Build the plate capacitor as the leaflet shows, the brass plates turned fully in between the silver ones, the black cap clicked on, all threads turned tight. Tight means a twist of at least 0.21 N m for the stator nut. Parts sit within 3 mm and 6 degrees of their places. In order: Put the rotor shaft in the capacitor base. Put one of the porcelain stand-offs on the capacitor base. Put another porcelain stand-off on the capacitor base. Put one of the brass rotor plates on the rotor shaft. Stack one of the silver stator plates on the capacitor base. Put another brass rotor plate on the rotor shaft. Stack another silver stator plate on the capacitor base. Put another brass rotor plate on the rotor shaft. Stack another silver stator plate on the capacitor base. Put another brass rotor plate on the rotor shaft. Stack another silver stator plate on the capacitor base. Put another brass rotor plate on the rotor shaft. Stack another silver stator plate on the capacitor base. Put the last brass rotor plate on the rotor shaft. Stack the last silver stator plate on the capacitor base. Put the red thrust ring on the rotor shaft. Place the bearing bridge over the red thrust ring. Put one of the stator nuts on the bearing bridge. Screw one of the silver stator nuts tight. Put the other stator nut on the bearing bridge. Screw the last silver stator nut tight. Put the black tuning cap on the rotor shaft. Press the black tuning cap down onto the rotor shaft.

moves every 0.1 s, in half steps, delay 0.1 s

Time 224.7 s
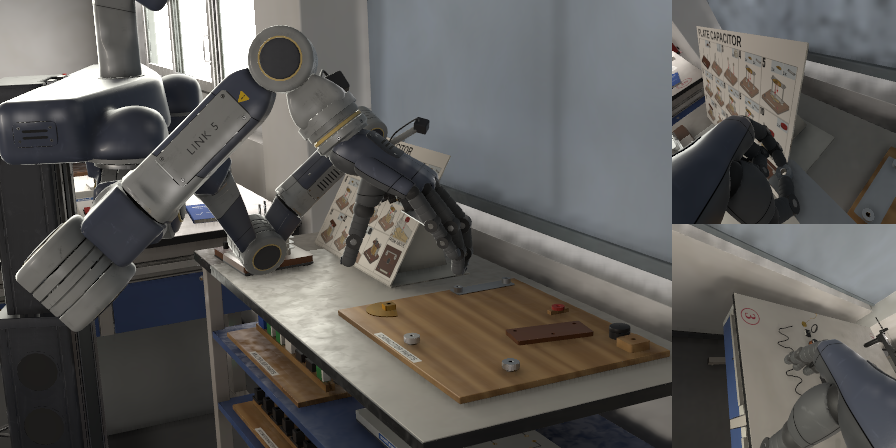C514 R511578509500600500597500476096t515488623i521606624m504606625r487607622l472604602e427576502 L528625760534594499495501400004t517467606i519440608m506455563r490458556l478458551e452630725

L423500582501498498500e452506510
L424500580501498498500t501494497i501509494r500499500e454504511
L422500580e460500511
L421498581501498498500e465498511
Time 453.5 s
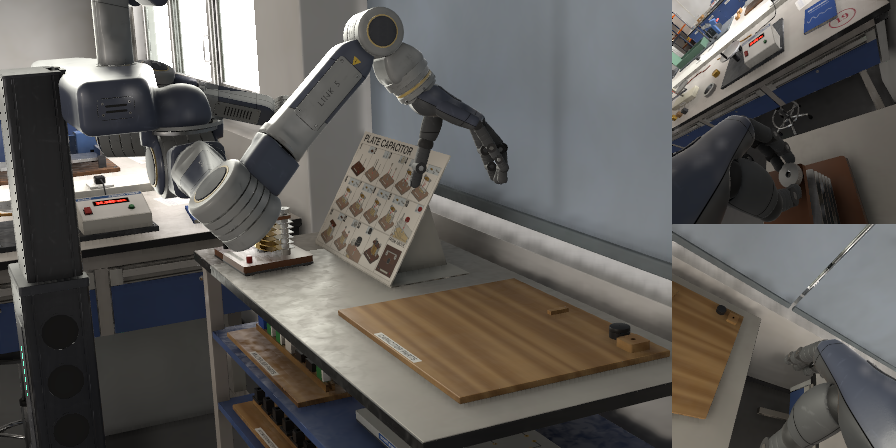C514 R536578610500600500599500514096t515488623i521606624m504606625r487607622l472604602e461576572 L449633845500600500566500425021t515471624i524435625m506435625r490460564l479461558e393560813

L497498501498592499500r500500497e420478487
L497498501499604497500l500500498
L498498499501604498500r500500497l500500498e406490475
L498498499501596498500t501487496i499507498m500506498l500500498
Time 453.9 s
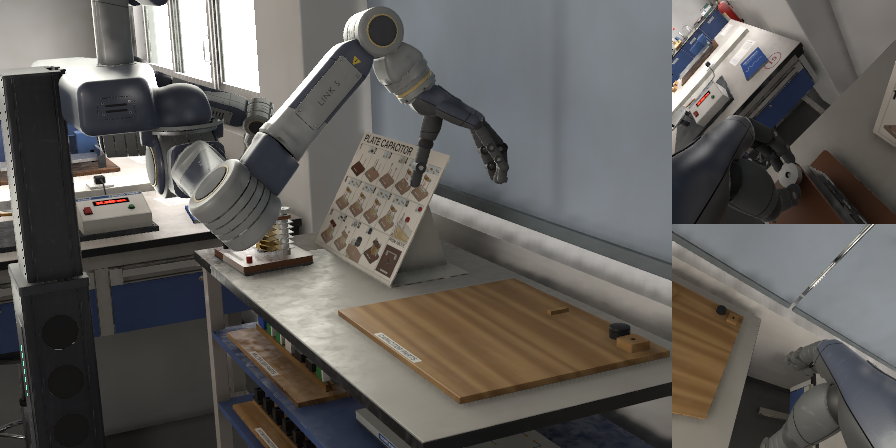C514 R536578610500600500599500514096t515488623i521606624m504606625r487607622l472604602e461576572 L449633845500600499510499400021t515471624i524435625m506436625r490460561l479460555e377556810

L500498500500590500500t501486496i499508498m500507498r500499497l500499498e430502474
L501500498498582499500t501484496i499509498l500499498e453494478
L498500499499570497500
L498498499501562498500r499499499l500499499e472516490
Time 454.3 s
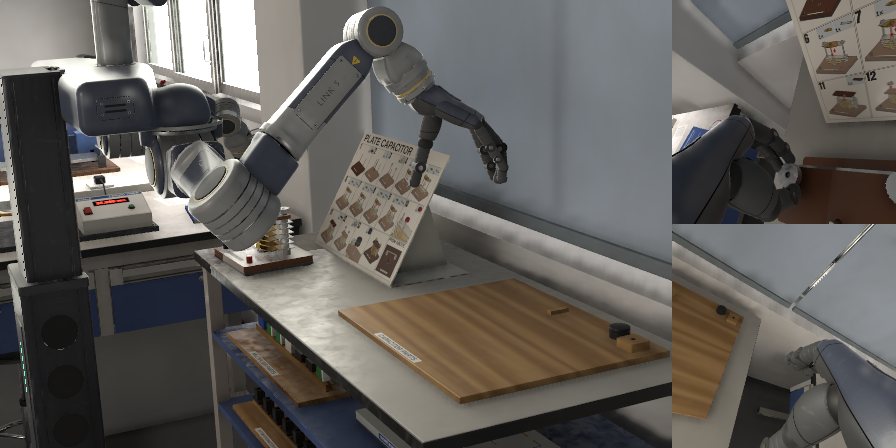C514 R536578610500600500599500514096t515488623i521606624m504606625r487607622l472604602e461576572 L449634845499600499444499417020t515471624i524436625m506436625r490459558l479460552e363555805

L498498499501560498500m500508497l500499499
L500500500500562500500t501490497i499506498m500505498e472572499
L498500499500566500500t501489497r500499499e483598504
L498498499501566498500t501487496
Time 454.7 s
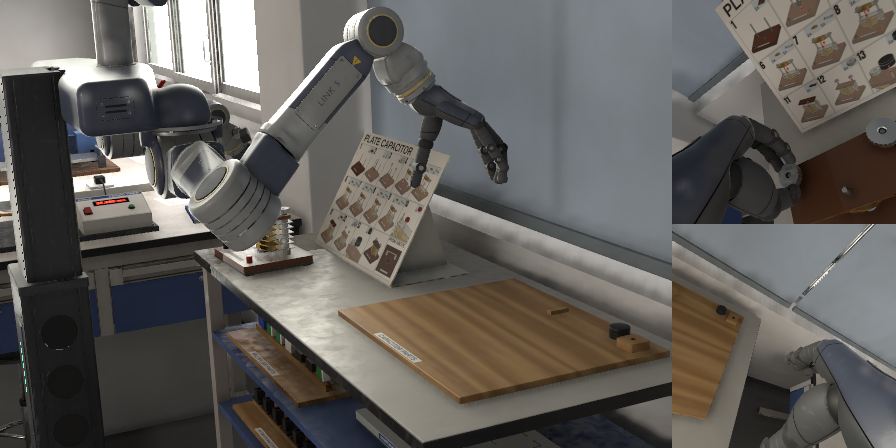C514 R536578610500600500599500514096t515488623i521606624m504606625r487607622l472604602e461576572 L449633845499600500413499450020t514471624i524436625m506436625r490458557l478458551e356564803

L498500499500574500500t501488497i499505499r500499499
L499500497500586500500
L499500497500594500500t501486496i499507498m500506498e564534528
L499500497500602500500t501485495i499508497m500507497
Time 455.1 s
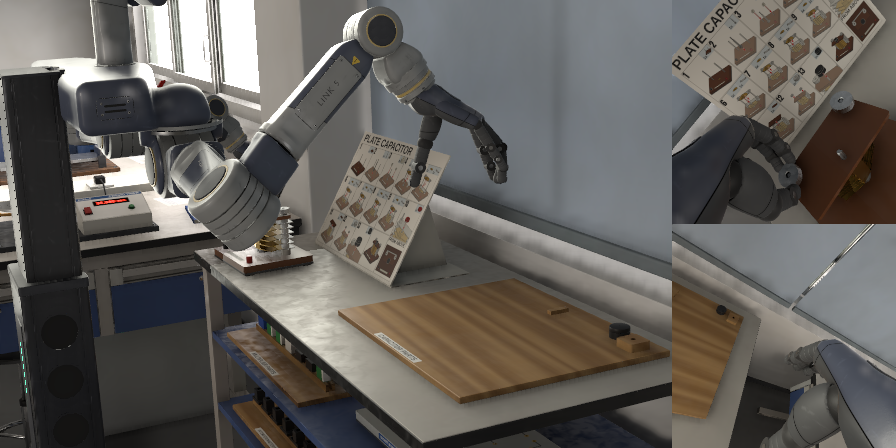C514 R536578610500600500599500514096t515488623i521606624m504606625r487607622l472604602e461576572 L449633845500600500400500504020t515471624i524436625m506436625r490457556l478458551e360580806

L499500497500606500500t501484495e607496535
L499500497500608500500
L499498497502588501500i499507498
L499498497500544500500
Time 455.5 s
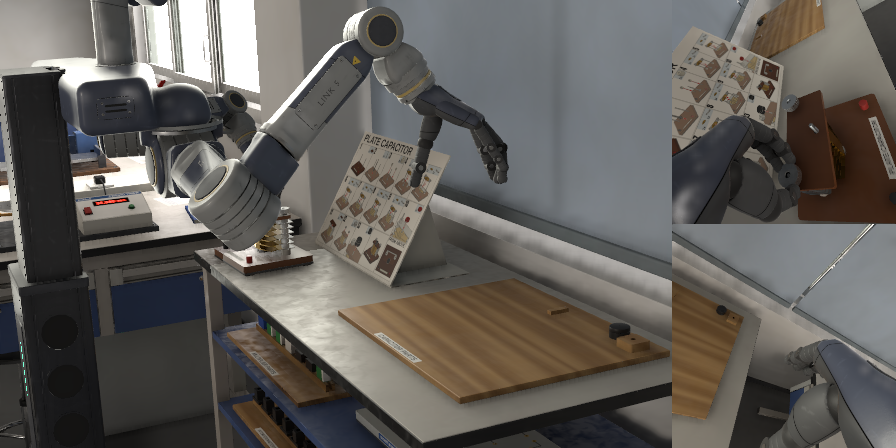C514 R536578610500600500599500514096t515488623i521606624m504606625r487607622l472604602e461576572 L449634845500600500432501573020t514471624i524436625m506436625r490457556l478458551e382581813

hold
L497498497502502501500
hold
L499498497501500503500
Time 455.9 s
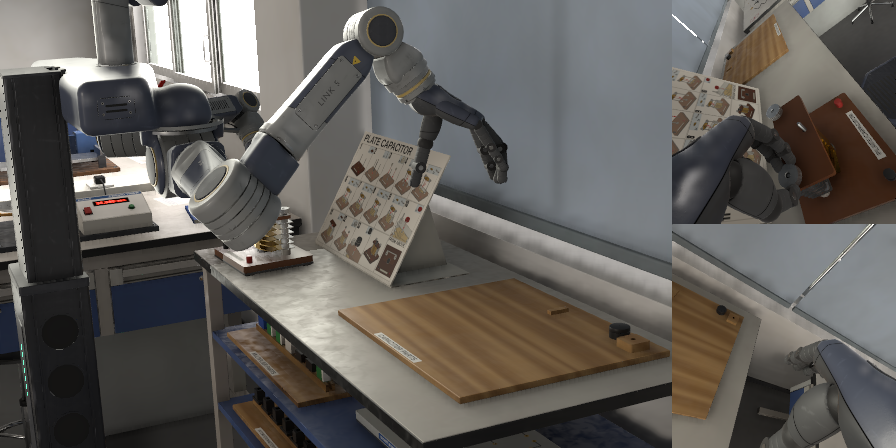C514 R536578610500600500599500514096t515488623i521606624m504606625r487607622l472604602e461576572 L449633845501600499448501585020t514472624i524437625m506437625r490457556l478458551e389581813

hold
hold
L499498497502496501500t501491498i499504499m500503499
L499498497502494501500t500499500i500501500m500501500
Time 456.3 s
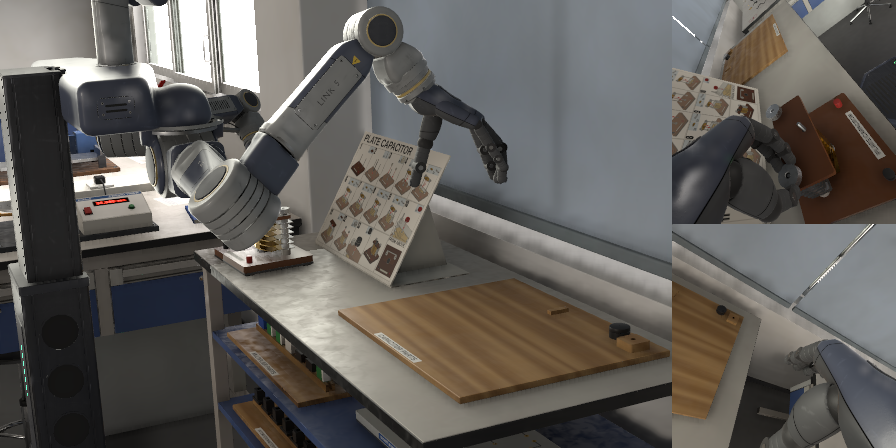C514 R536578610500600500599500514096t515488623i521606624m504606625r487607622l472604602e461576572 L449634845500600499448501586020t514472624i524437625m506437624r490457556l478458551e389581813

L499498497502490501500t500501500i500499500m500499500
L498500499502480501500t500502500i500497500m500497500
L498500499502450501500t500503500i500496500m500496500e439504491
L496500500501418503500
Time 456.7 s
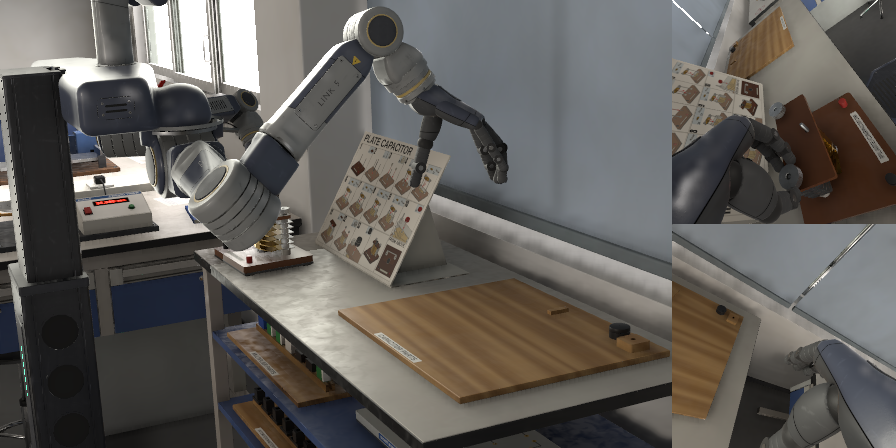C514 R536578610500600500599500514096t515488623i521606624m504606625r487607622l472604602e461576572 L449633845500600500441500581024t514474624i524435625m506435625r490457556l478458551e386581813

L494498499500404500500i500498500e393502471
L496496498501400498500t501501500i500498500m500498500r500502502l500501501
L498496499501402498500r500502506l501502505e415482465
L500498500501406498500i500498500m500498500r500500505l500501504e438456473
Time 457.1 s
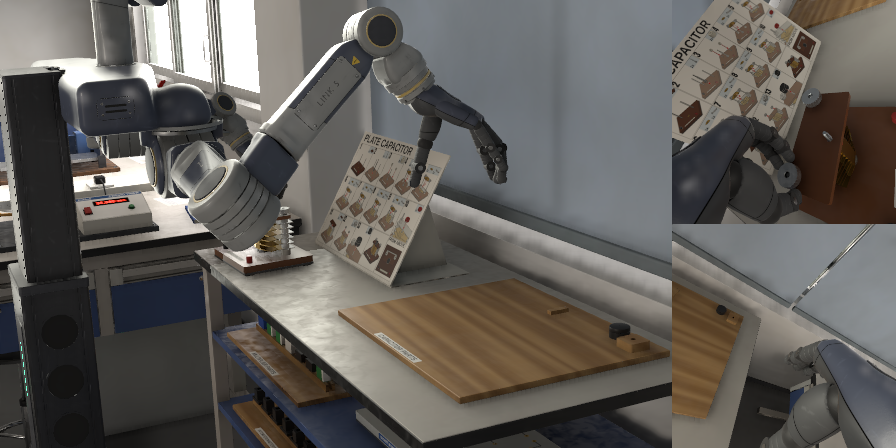C514 R536578610500600500599500514096t515488623i521606624m504606625r487607622l472604602e461576572 L449634845499600500404499527030t514476624i524432625m506432625r490458556l478459551e365581808

L500500500501416498500r500500503l500501503e460430481
L499498497502426501500r500500502l500500502
L498498499502432501500r500500502
L498498499501436498500r500500502l501500502
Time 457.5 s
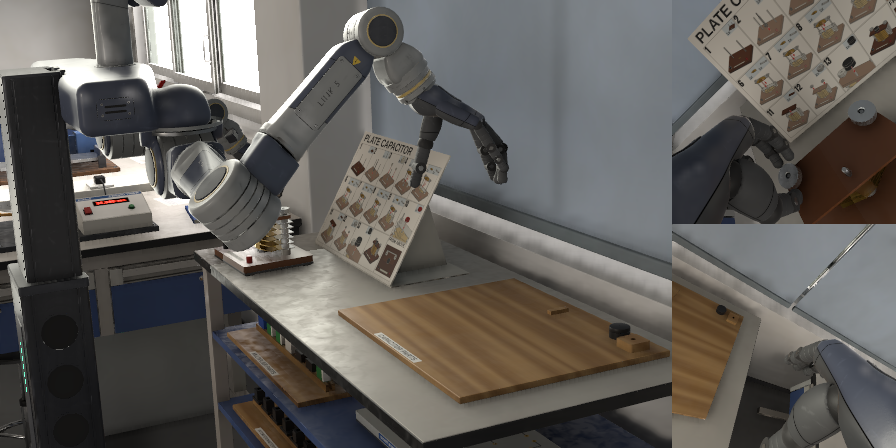C514 R536578610500600500599500514096t515488623i521606624m504606625r487607622l472604602e461576572 L449634845499600500407499464032t514477624i524430625m506430625r490459561l478460556e356568804

L499498497501440498500r500500502
L499500497500440500500r500500502l500500502e521478507
L498500499498430499500r500500502l500500502e517532516
L498498499500416500500e531540524
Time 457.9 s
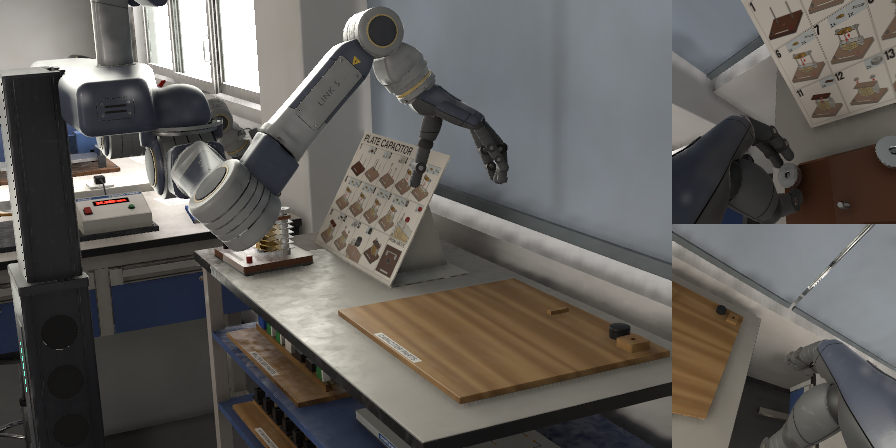C514 R536578610500600500599500514096t515488623i521606624m504606625r487607622l472604602e461576572 L449634845499600500433499426032t514477624i524430625m506430625r490459564l479460558e360556804

L497498501502406501500r500501501
L499498502502400501500l501501501e584502532
L500500500500400500500
L498498499500400500500e596510524
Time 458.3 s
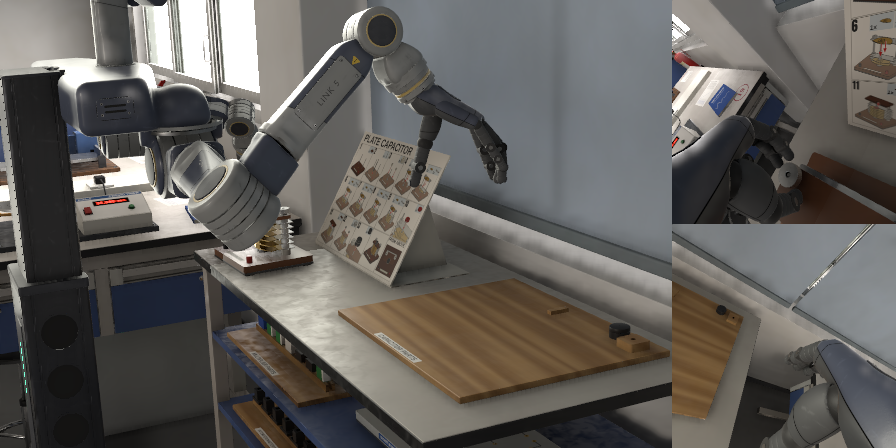C514 R536578610500600500599500514096t515488623i521606624m504606625r487607622l472604602e461576572 L449634845500600500494500400032t514477624i524430625m506430625r490460566l478461559e371561809

L497500497499400502500e599502517
L496500498499400502500
L497500497499422502500e574516506
L498500495497462501500
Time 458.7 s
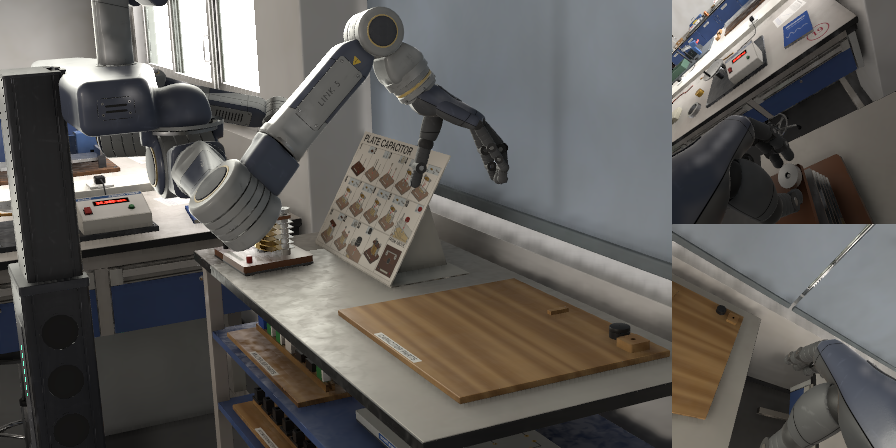C514 R536578610500600500599500514096t515488623i521606624m504606625r487607622l472604602e461576572 L449633846501600501563500422032t514477624i524430625m506430625r490460566l479461560e391563813

hold
hold
L497500501499500502500
hold
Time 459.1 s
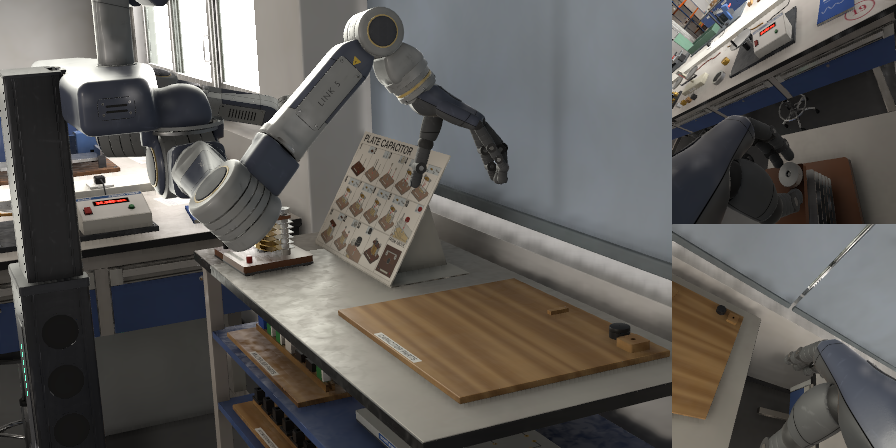C514 R536578610500600500599500514096t515488623i521606624m504606625r487607622l472604602e461576572 L449633845500600500575500434032t514477624i524430625m506430625r490460566l479461560e395564813

hold
L498500499500502500500t501495500i500504500m501504500
L496498498501506498500
L496498498501508498500m500504500
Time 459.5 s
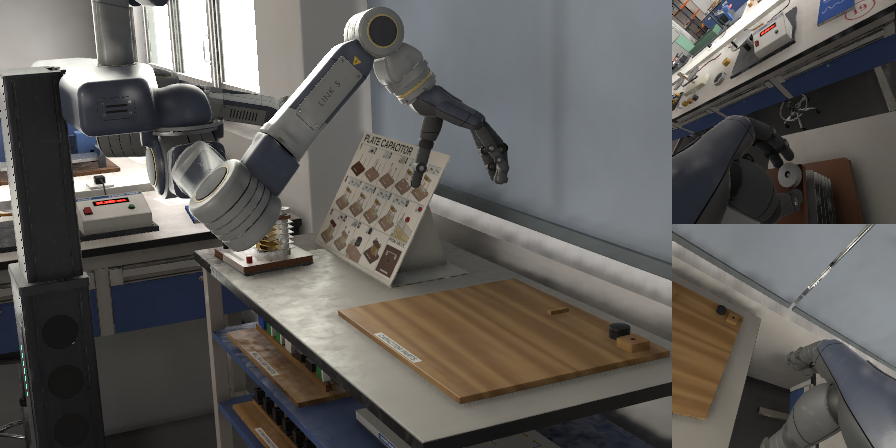C514 R536578610500600500599500514096t515488623i521606624m504606625r487607622l472604602e461576572 L449634845499600500575500434030t515476624i524431625m506431625r490460566l479461560e395564813

L498498499500508500500t500496500i500504500m500504500
L498500499500508500500t500501500m500504500
L498500499500510500500t500499500i499500500m500501500
L498498499500520500500t500492498i499502499m500502499r500500499l500499499
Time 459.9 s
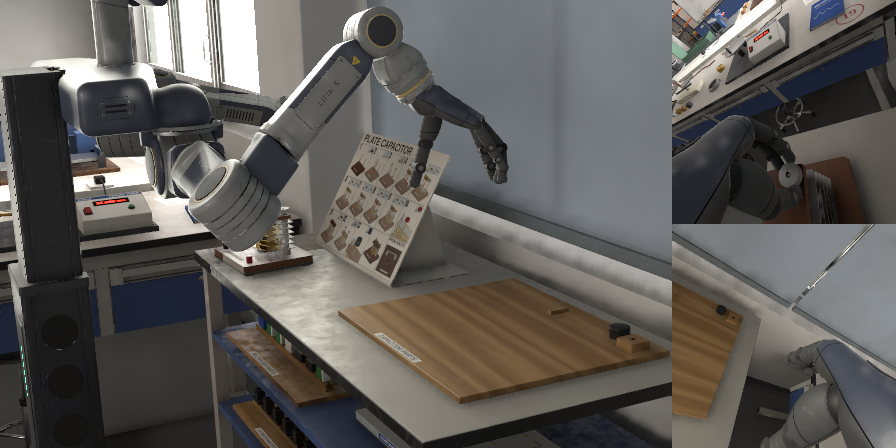C514 R536578610500600500599500514096t515488623i521606624m504606625r487607622l472604602e461576572 L449633845500600500571500429023t515473625i524434625m506435625r490460566l479461560e394564813

L499498497500536500500t501485496i499504499m500504498r500500497l500500497
L498500499498564499500t501483495i499507498m499507497l501500497e444482493
L497500501499592497500r500500497l501500497
L497498501501604498500i499508498m500508497r500500497l501499497e407482479
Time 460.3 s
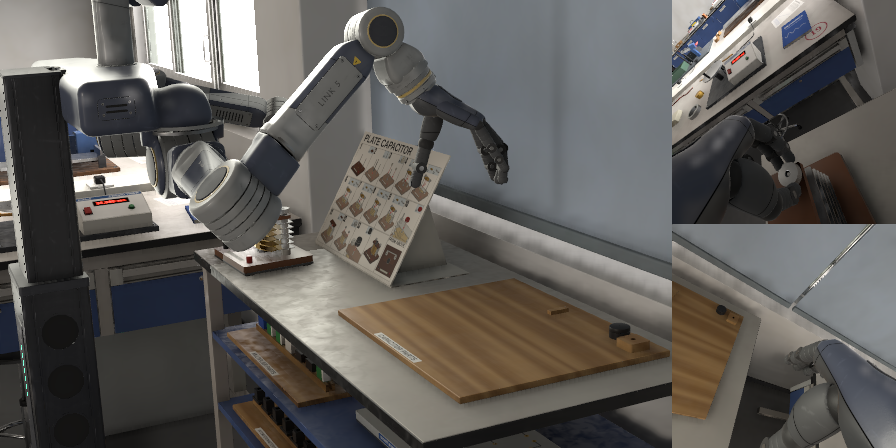C514 R536578610500600500599500514096t515488623i521606624m504606625r487607622l472604602e461576572 L449634845499600500547500412020t516470624i524434625m506435625r490460564l479461557e387562813

L497498501501604498500t501484495
L499498502500598500500r500500497l500500498e414496472
L500498500500590500500t500484495l500500498e438490473
L500500500499582497500r500499497l500500498e449492476
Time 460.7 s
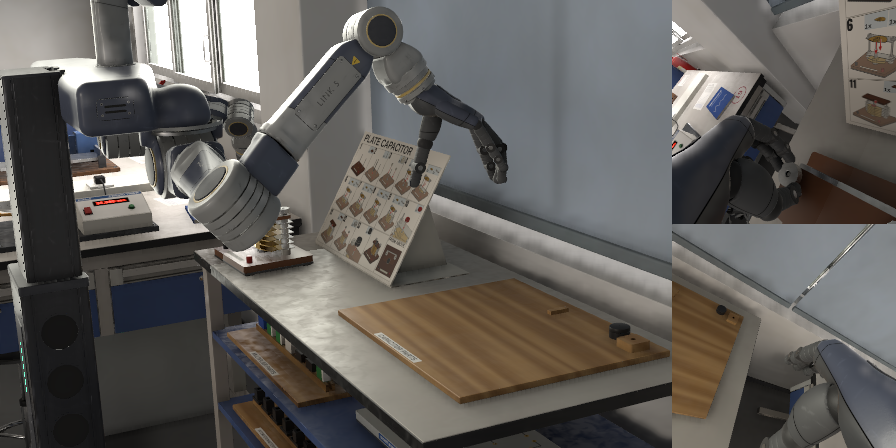C514 R536578610500600500599500514096t515488623i521606624m504606625r487607622l472604602e461576572 L449634845499600500473499404020t516470624i524435625m506436625r490460560l479460554e367560808

L500498500499572497500
L500498500501566498500l500499498
L500498500501566498500
L500498500501566498500r499499499
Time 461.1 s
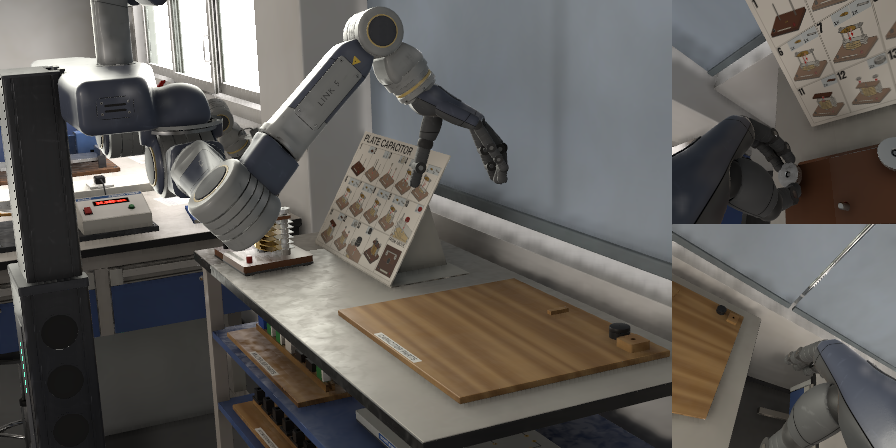C514 R536578610500600500599500514096t515488623i521606624m504606625r487607622l472604602e461576572 L449634845499600500426499433020t516470624i524435625m506436625r490459558l479460552e358561804

L500498500501566498500e492584503
L500498500500570500500
L499500497500580500500t499484495m500506498r500499499l500499500
L499500497500588500500
